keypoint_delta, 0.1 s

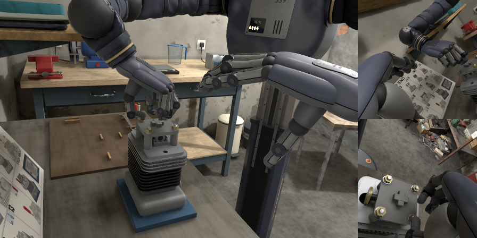R -40 209 509, 1 100 0, 99 -1 13, 12, tips 17 28 106, 18 66 108, 6 43 74, -10 40 66, -21 40 59. L 90 120 319, -51 76 39, 60 65 -47, 96, tips 15 12 123, 21 -106 124, 4 -107 125, -13 -107 121, -28 -103 103. Base. Camera 1286, 3 36 93, 100 -7 0

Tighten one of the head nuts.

R497516492494500499502501502t500500500i500500500m500500500r500500499l500500499 L500500501t500499501i500500500m500501500l500498500
